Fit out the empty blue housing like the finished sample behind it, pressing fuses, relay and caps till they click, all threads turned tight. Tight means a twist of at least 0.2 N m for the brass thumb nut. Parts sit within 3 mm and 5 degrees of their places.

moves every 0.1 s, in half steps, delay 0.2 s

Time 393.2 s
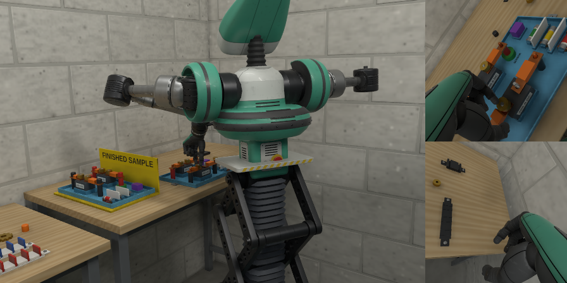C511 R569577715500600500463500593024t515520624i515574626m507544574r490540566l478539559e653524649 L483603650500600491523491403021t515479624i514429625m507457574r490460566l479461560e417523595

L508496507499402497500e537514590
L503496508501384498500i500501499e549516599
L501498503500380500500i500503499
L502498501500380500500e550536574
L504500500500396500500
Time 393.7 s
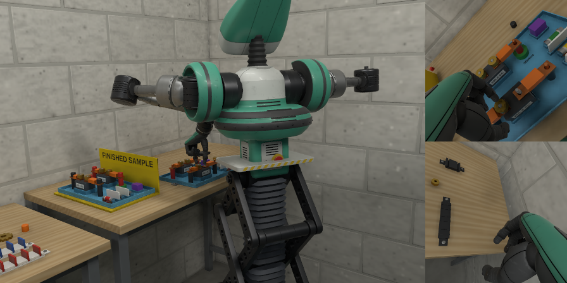C511 R570577715500600500464500593024t515520624i515574626m507544574r490540566l478539559e653524649 L486602652508600495582490443022t515479624i515427626m507457574r490460566l479461560e425527612

L506502500499416502500
L507506503499430502500
L503508503500452500500e514560501
L496510499500516500500
L491514494500582500500
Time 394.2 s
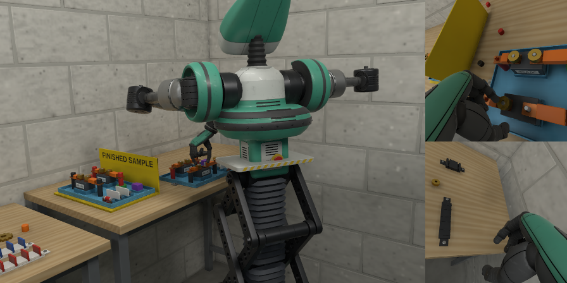C511 R570577715500600500464500593024t515520624i515574626m507544574r490540566l478539559e653524649 L487602653509600503599491512022t515479624i515427626m507457574r490460566l479461560e433538620

L493514495500616500500i500499500
L496512500498624499500e448454441
L498512506499626497500i500496501e448450425
L500508504498626499500e448454410
L504498500499626497500i500493502e454460395
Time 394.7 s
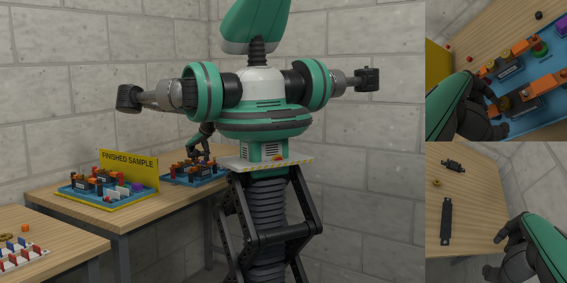C511 R570577715500600500463500593024t515520624i515574626m507544574r490540566l478539559e653524649 L484603651505600493563492423019t515479624i515432624m507457574r490460566l479461560e423530607

L506492496499614497500i500492502
L507492499501572498500i501492502
L503494499
Li500501500
Li499503499
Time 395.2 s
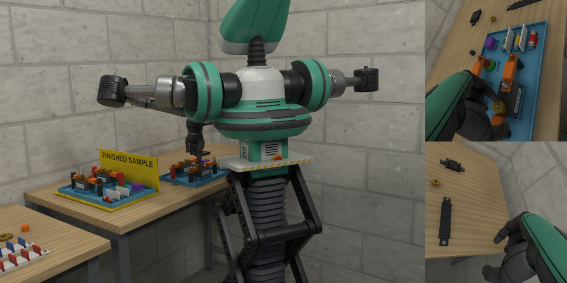C511 R570577715500600500464500593024t515520624i515574626m507544574r490540566l478539559e653524649 L485602650499600490504490401023t515479624i515424626m507457574r490460566l479461560e415524590

hold
Lt500502500i500501500
Li500499500
hold
hold
hold
